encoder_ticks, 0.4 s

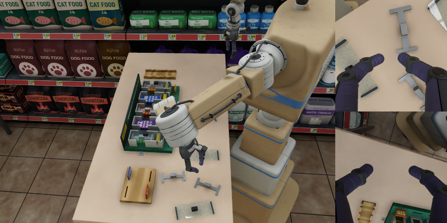R joints 102 25 -111 117 -70 2 46, 325 -188 177, -1 0 -100, -71 71 1, 54, tips 0 -36 146, 0 35 146. L joints 77 76 -114 120 -71 -3 45, 132 415 75, -35 -8 -93, -7 100 -6, 20, tips 0 18 146, 0 -18 147. Torso joints 638. Base. Camera -189 956 1051, 44 -53 -72, -80 -59 -6
3211,2329,780,3384,1248,2076,2575,54,0,-36,146,0,35,146,2926,2908,748,3412,1241,2009,2564,20,0,18,146,0,-18,147,638,0,0,2048

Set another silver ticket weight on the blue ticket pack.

3210,2329,779,3382,1248,2076,2572,54,0,-35,146,0,36,146,2889,2978,733,3406,1249,2002,2582,20,0,18,146,0,-18,147,638,0,0,2048
